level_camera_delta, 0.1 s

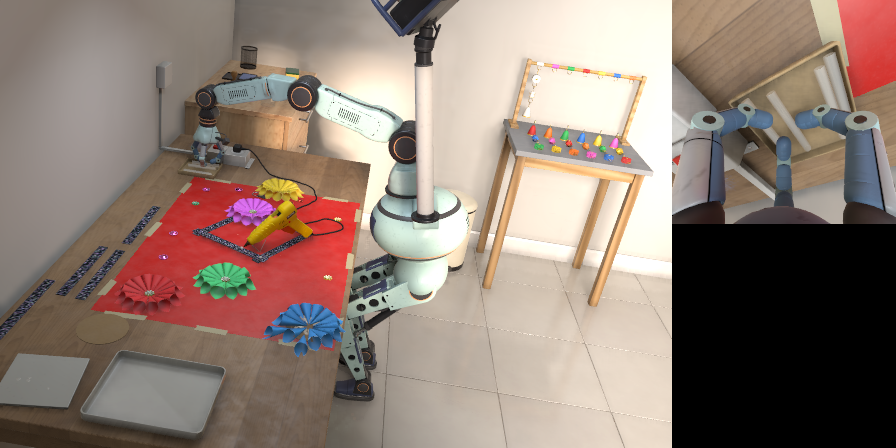R -353 951 2227, -1 100 1, -90 0 -44, 28, tips 0 -22 133, 19 11 133, -19 11 133. Base. Camera 1722, 6 45 89, 99 -13 0

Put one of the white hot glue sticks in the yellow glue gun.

R499512499500500500499t500500500i500500500m500500500 B500500500
